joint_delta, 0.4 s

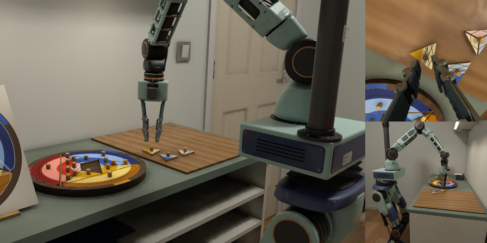R joints -30 43 -31 104 33 41 28, 519 51 72, 1 1 -100, -74 -67 -1, 24. Torso joints 397. Base. Camera -410 918 410, 66 -72 -22, -73 -68 4

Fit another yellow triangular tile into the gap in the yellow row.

R518529520495515475486500 B500500500
